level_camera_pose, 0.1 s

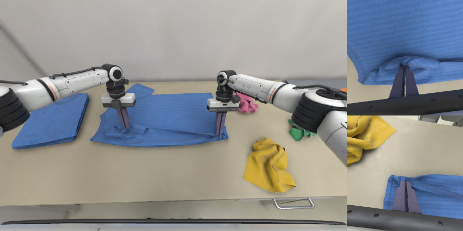R 221 536 341, 1 90 -43, -100 1 -2, 4. L -235 517 368, 0 97 -26, 100 0 1, 4. Base. Head 0 50. Camera 1366, 0 77 64, 100 0 0
R555634335501590457400501498004 L441629342500597474600500501004 B500500500 E500500

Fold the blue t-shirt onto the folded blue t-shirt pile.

R555630332501593462400501498001 L441620336500597475600500501001
